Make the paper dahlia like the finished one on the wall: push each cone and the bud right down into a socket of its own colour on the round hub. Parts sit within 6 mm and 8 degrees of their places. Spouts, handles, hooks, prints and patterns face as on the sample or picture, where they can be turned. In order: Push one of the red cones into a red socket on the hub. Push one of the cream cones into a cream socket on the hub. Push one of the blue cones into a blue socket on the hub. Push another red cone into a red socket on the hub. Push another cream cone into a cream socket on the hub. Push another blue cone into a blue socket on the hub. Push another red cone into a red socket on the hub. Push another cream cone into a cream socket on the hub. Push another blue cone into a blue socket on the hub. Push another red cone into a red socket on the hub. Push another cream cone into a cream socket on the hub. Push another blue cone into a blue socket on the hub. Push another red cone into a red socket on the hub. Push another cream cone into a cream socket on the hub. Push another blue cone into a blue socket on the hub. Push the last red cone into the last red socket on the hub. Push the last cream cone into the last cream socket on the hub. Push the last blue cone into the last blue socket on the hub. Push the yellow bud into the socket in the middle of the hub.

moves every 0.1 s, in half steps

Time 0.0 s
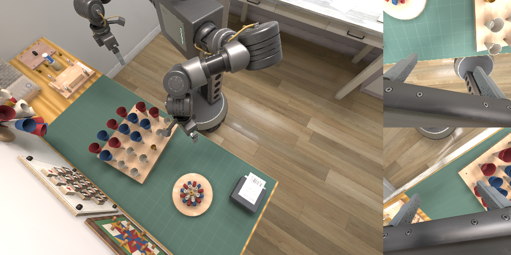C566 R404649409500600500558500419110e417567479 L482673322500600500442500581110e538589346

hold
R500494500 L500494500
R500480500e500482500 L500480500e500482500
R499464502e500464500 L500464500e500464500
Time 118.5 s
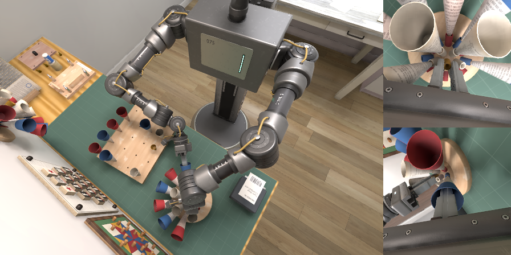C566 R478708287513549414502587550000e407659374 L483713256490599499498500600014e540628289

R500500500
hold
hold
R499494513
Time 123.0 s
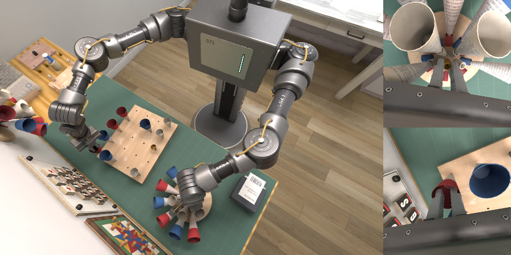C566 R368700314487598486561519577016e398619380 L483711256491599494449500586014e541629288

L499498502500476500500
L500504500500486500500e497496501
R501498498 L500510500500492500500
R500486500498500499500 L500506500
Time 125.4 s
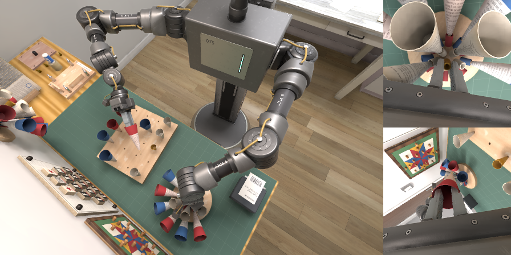C566 R427668323527543414506588546018e380630439 L482713256492599493439500579014e541629288

R596554481478488515500
R596554474486490518500e505546419
R593554471490492518500e511548411
R591556467494494513500
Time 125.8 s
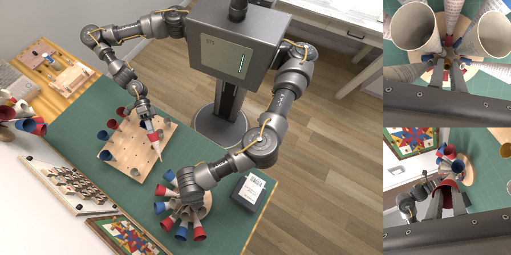C566 R447680318529536411491593535018e381641423 L482713256492599493439500579014e541629288

R587558461499496508500
R581562455500498504500
R571562448499500502500
R555560439e546560424
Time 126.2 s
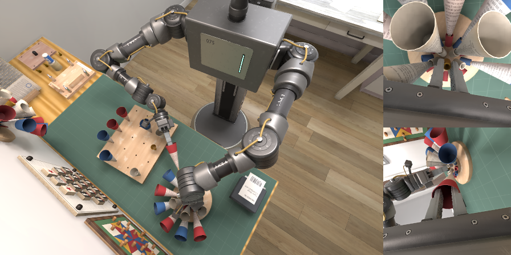C566 R465693308529537412487593534018e389656403 L482713256492599493439500579014e541629288

R540552434e542542433
R525536448e532526453
R513522466
R502510486
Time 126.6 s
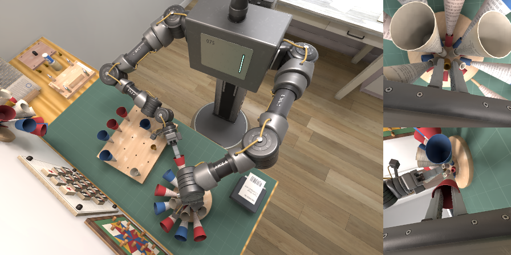C566 R471702297529537412487593534018e396663392 L482713256492599493439500579014e541629288

R499502497
hold
hold
R503502497
R505504493502500501500
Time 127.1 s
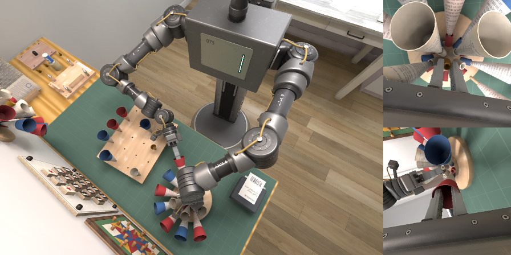C566 R471702296529537411487593534018e396663392 L482713256492599493439500579014e541629288

R505506489
R504506486502500501500
R506508485
R505508485
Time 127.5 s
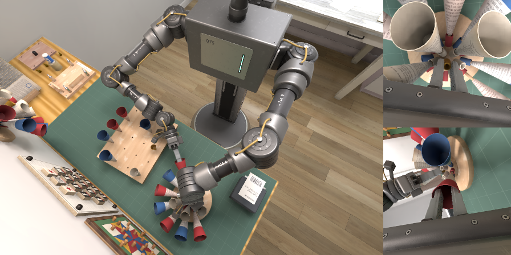C566 R472704293529538412486592535018e398664389 L482713256492599493439500579014e541629288

R505510483
R505510483
R505508483
R504506486
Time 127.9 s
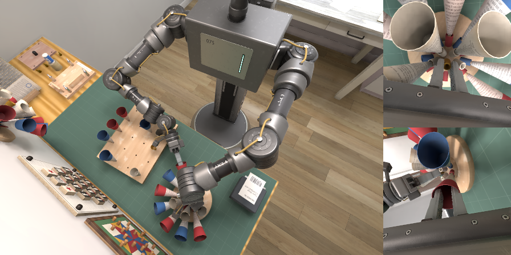C566 R473706290528538412486592536018e400665387 L482713256492599493439500579014e541629288

R503504488
R504504486
R505506483
R505508478
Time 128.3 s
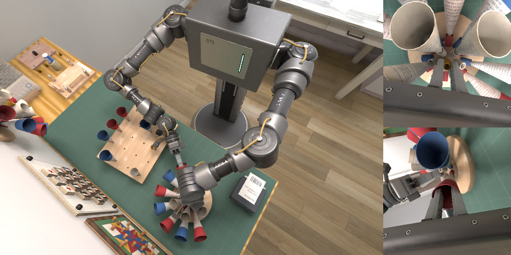C566 R474706289528538412486592536018e401665386 L483713256492599492438501579014e541629288

R506510476
R507512475
R508514473
R508514471
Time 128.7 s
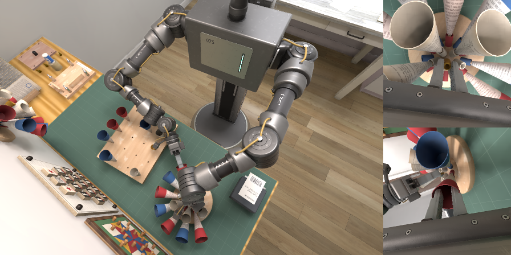C566 R474706288529538412486592536018e402665385 L483713255492599491438502578014e541629288

hold
hold
R505512485
R503508493
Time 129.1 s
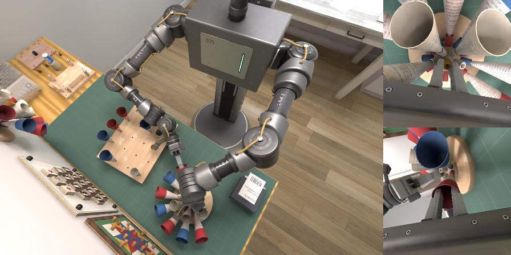C566 R474706287529538412486593535018e402665385 L483713255492599491438502578014e541629288

R500504500e501498498
R499502508502500501494e495492502
R498500510e497494501
Re497496503 L493502512
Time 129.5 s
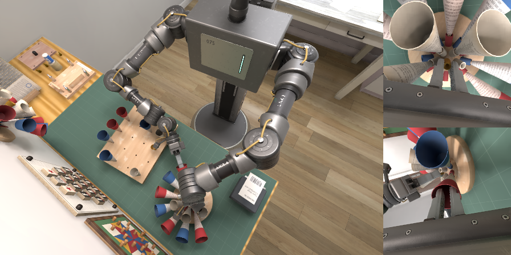C566 R474706288528538412486592536012e401665385 L483713255492599493438501579014e541629288

R498498506501500498496
hold
R497500501500500500497
R500500500
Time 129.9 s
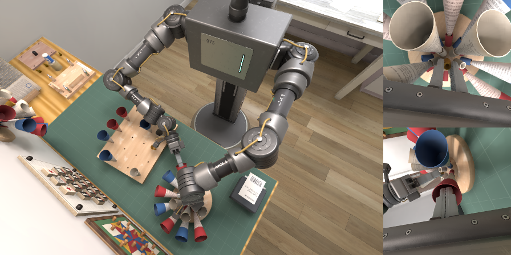C566 R474706289528538412487592536000e401665386 L483713256492599493438501579014e540629288

L498500504
hold
R500500500
hold
hold
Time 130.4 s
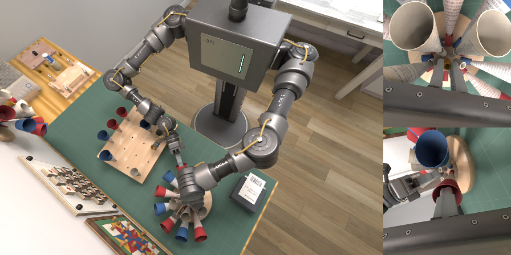C566 R474706289528538412487592536000e401665386 L483713256492599493438501579014e541629288

R497492512 L499500502500500500510
R493484525 L500498500500500500507
R484472546502500501500
R482464562509500500500 L502494501
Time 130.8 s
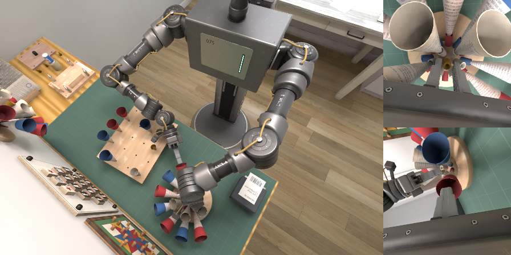C566 R471702296528540413486592537000e397663390 L483713256492599493438500579021e541629288

R481462564520502500500e464422517
R483464560530504502500e472390494
R481470553536506503500e488374477 L503492497
R482476547538506503500e501372468 L504482495500504500500
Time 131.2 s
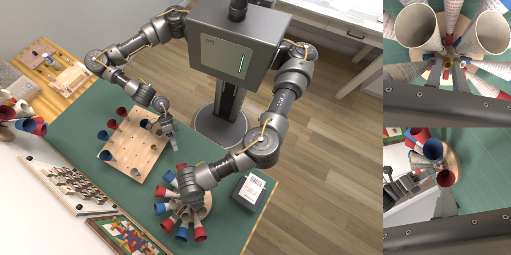C566 R467695309525557422488582556000e392642390 L483711256492599493439501579021e541628288

R481480544538506503500e514376469 L503482497500514500500
R479480548538508503500 L502490501500528500500
R479480548540510504500 L499494502500546500500
R482482547539510506500 L499498502500558500500
